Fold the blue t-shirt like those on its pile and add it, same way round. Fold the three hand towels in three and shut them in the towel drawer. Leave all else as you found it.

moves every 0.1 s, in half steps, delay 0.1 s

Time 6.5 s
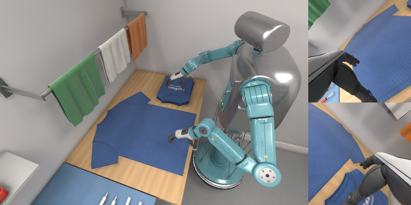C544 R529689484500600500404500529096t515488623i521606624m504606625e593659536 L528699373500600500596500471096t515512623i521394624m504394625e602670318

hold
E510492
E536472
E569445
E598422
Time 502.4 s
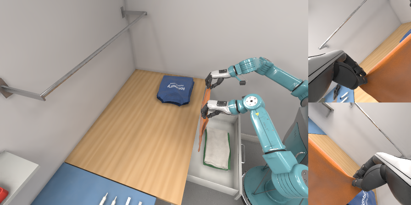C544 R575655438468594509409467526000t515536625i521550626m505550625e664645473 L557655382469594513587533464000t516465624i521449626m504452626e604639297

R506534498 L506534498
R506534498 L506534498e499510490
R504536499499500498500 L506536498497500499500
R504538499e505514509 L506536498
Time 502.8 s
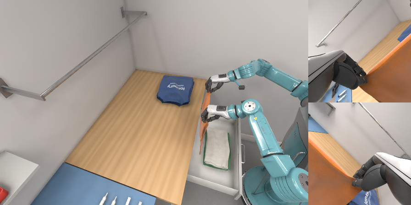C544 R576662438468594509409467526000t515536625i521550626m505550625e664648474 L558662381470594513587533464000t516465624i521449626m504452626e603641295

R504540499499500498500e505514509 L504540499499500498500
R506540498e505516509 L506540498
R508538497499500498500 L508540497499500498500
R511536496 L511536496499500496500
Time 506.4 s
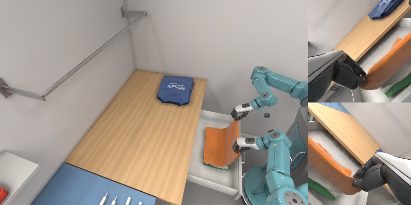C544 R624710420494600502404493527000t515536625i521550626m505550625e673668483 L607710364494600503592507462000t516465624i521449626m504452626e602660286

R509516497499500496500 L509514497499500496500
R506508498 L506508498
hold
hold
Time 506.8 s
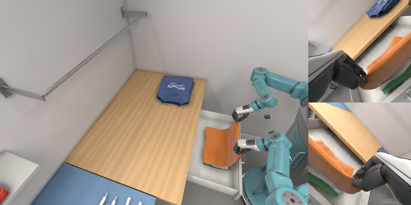C544 R626712420495600501404495527000t515536625i521550626m505550625e674670483 L608712363495600502592505462000t516465624i521449626m504452626e602661286

L500500500
R500500500
hold
R499500503 L498500501
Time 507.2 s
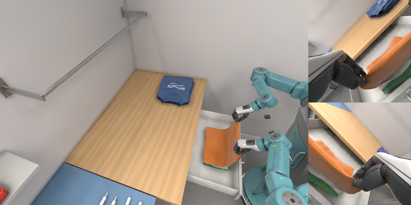C544 R626712420495600501404495527000t515536625i521550626m505550625e674670483 L608712363495600502592505462000t516465624i521449626m504452626e602661286

hold
hold
R500500500
hold
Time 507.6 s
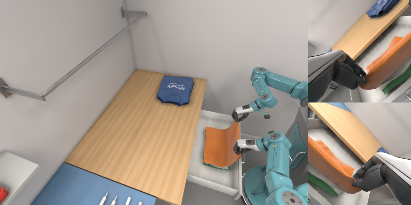C544 R625712420495600501404495527000t515536625i521550626m505550625e674670483 L608712364495600502592505462000t516465624i521449626m504452626e602661286

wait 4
R502494499 L500494500
R504486499 L502486499
R504480499 L502480499
R504478499e498480501 L502478499
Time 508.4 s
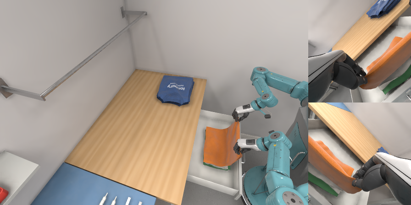C544 R626711420495600501404495527000t515536625i521550626m505550625e673668483 L608710364495600502592505462000t516465624i521449626m504452626e602660286

R506474498 L500474500
R506472498 L502472499e502476499
R504472499 L502472499
R502472499 L502472499
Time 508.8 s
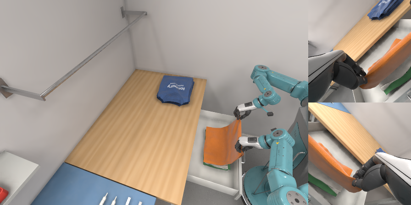C544 R627705420495600501404495527000t515536625i521550626m505550625e673664483 L608705363495600502592505462000t516465624i521449626m504452626e602656286

R500474500 L500474500
R500476500 L500476500
R500478500 L500478500
R500484500 L500482500
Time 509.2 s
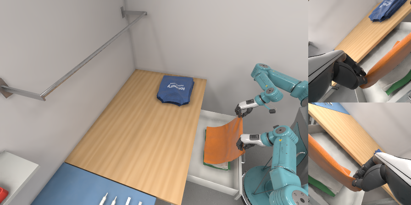C544 R627699420495600501404495527000t515536625i521550626m505550625e673661483 L608699363495600502592505462000t516465624i521449626m504452626e603653286

R500490500
L500498500
hold
hold
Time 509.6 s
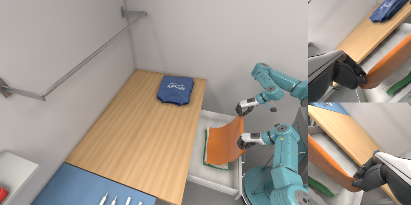C544 R627698419495600501404495527000t515536625i521550626m505550625e673661483 L608698363495600502592505462000t516465624i521449626m504452626e603652286

hold
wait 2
R500510500 L500508500
R498518501 L500518500
R498526501 L500526500
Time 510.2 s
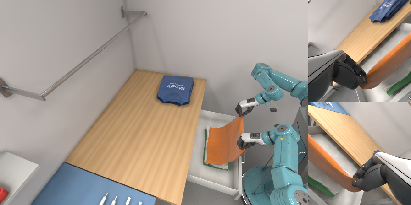C544 R627699419495600501404495527000t515536625i521550626m505550625e673662483 L608699363495600502592505462000t516465624i521449626m504452626e603653286

R498530501 L500530500
R498532501 L500532500
R498534501 L500534500
R498534501 L498534501e498514501
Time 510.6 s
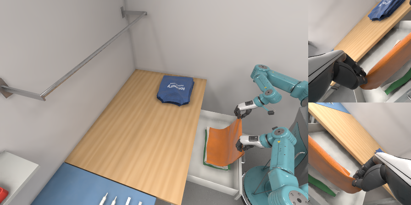C544 R627705420495600501404495527000t515536625i521550626m505550625e673665483 L608705363496600502592505462000t516465624i521449626m504452626e602657286

R498532501e503512501 L497532499
R498526501 L496526499
R498520501 L498522501
R498512501
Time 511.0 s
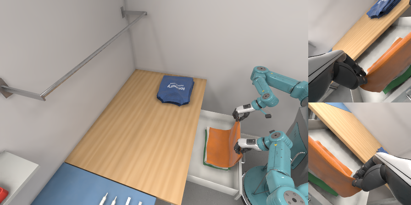C544 R626712420495600501404495527000t515536625i521550626m505550625e674669483 L608712363496600502592505462000t516465624i521449626m504452626e602661286

hold
R500500500 L500500500
hold
hold
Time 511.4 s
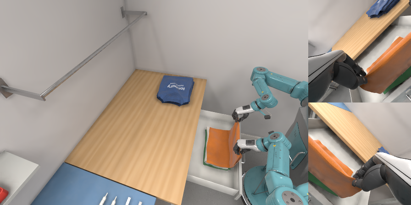C544 R626713420495600501404495527000t515536625i521550626m505550625e674669483 L608713364495600502592505462000t516465624i521449626m504452626e602661286

hold
hold
hold
hold
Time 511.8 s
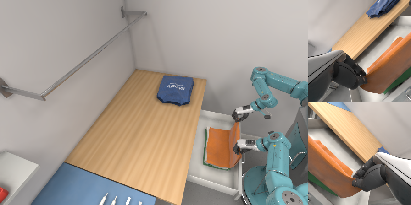C544 R626713420495600501404495527000t515536625i521550626m505550625e674669483 L608713364495600502592505462000t516465624i521449626m504452626e602661286

hold
R494504502 L494504500499500498500
R487510507499500498500 L486510503
R482512509499500496500 L483514506499500496500
R480512509498500494500 L481514507498500494500
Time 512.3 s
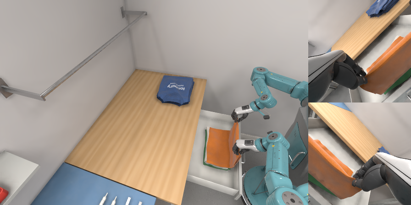C544 R624714421496600501404496527000t515536625i521550626m505550625e674670483 L606714364497600502592504462000t516465624i521449626m504453626e602662286

R477514508498500494500 L479514507496500495500
R477514508498500494500 L475514509498500494500
R474514509498500494500 L472514510498500494500
R470514511500500494500 L470514511498500494500
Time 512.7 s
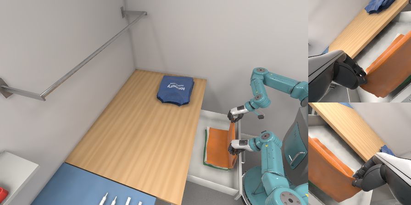C544 R619717422501600499404501527000t515536625i521550626m505550625e674671483 L601717366501600500592499462000t516465624i521449626m504453626e602663286

R468514511500500494500 L470514511498500494500
R468516511498500494500 L468514511498500494500
R468516511498500494500 L468516511498500494500
R467518514498500494500 L468518511498500494500e497500510
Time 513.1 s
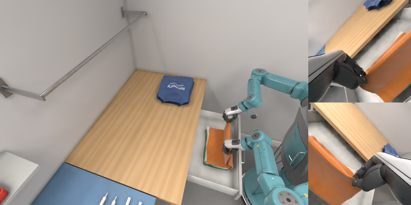C544 R613721425505600499404506527000t515536625i521550626m505550625e672672482 L595721368505600498592494462000t516465625i521449626m504453626e602665288

R468522511498500494500e492502494 L468522511499502496500
R468526511499500496500e491502493 L468524511499500496500
R468526511499500496500 L467526509498500494500
R470528511498500494500 L469528509498500494500
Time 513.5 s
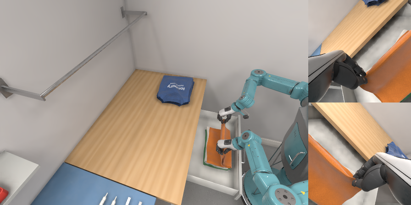C544 R606725427509600497404510527000t515536625i521550626m505550625e670673480 L588726371509599496592490462000t516465625i521449626m504453626e601666290

R472530510498500494500 L472530510498500494500
R474530509499500496500 L474530509499500496500
R476532511499500496500 L475532509499500496500
R475532509499500496500 L477532508499500496500
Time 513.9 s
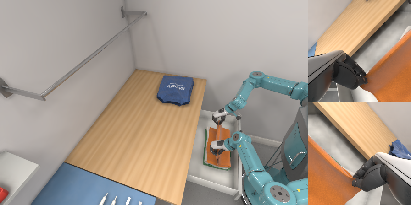C544 R600732429514599496405514527000t515536625i521550626m505550625e668676478 L582732373513599495591485462000t516465625i521450626m504453626e600669293

R477532508499500496500 L477532508499500496500
R479532507499500496500 L479532507499500496500
R483530506499500496500 L483530506
R485528505 L485528505499500498500
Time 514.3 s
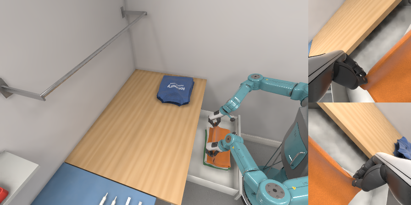C544 R596738431517598495405518527000t515536625i521550626m505550625e666679475 L578738374516598493591482462000t516465625i521450626m504453626e600672296

R487528505501500497500 L487528505499500496500
R489528504501500496500 L489526504499500496500
R491526503499500496500 L492526501499500496500
R492524503 L492524503e500504511
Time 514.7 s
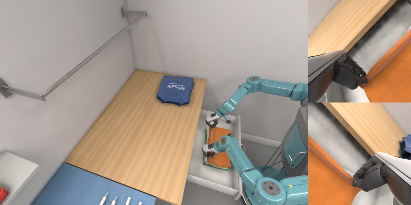C544 R592745432520598495406521527000t515536625i521550626m505550625e664682472 L575745375519598492590479462000t516465625i521450626m504453626e601676299

R495522504499500498500 L495520504499500498500
R495518504 L494516502
R496510501499500498500 L496512499499500498500
hold
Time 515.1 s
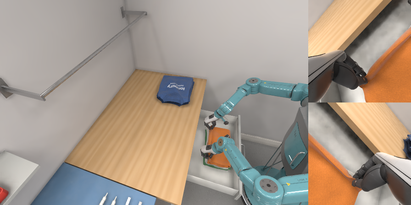C544 R591749433521598494406522526000t515536625i521550626m505550625e663684471 L574749376521598492590478463000t516465625i521450626m504453626e601677301

L502500499
hold
L500500500
Rt505539480 Lt504461481i497527486
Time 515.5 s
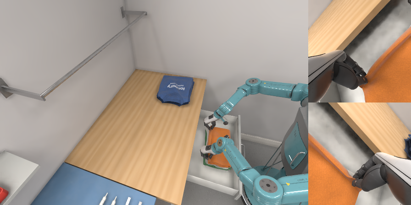C544 R591749433522597494406522526000t515536625i521550626m505550625e663684471 L574749376521597492590477463000t516465625i521450626m504453626e601677301

R496500501501500502500t503527488i498485492m500496496 L496500501501500504500t503472488i498515493m501504496
R494500502502500506500t501502498i500509501m499513500 L494500502502500506500t500497497i500493499m500485499
R492500503503500508500t500483500i500523500m499523501e499494503 L494500502502500506500t499515500i499478501m500471502
R492500503502500506500t499479500i499523500m500519500 L492500503502500506500t498520500i497475500m500478500
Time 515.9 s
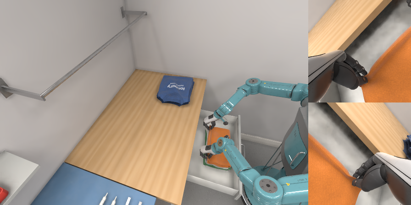C544 R590750433518598495405519527010t516535624i522558626m504561625e663684471 L573749376518598493591481462009t516465623i523443625m504439626e601677301

R492498503502500506500i499520499m500517500 L492498503503500508500t499520501i498478499m500483499
R492498501501500508500t500492500i499509500m500507500 L492498503503500508500t500508500i499491499m500494499
R492498503501500508500t500499500i500502500 L492498503502500506500m500497500
R492498503502500506500 L492500503504500505500
